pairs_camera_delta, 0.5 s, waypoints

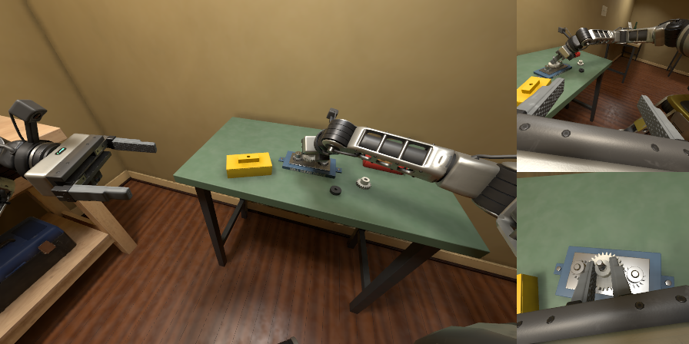R 185 -70 641, 0 7 100, 100 0 0, 21. L -215 -8 332, 99 7 15, 7 68 -73, 110. Camera 424, 0 -76 -65

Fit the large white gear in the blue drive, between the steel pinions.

R: position x=+0 y=+10 z=+10 rotation rx=+0.0 ry=+0.0 rz=+0.1 grip=-21 | L: position x=+0 y=+0 z=+0
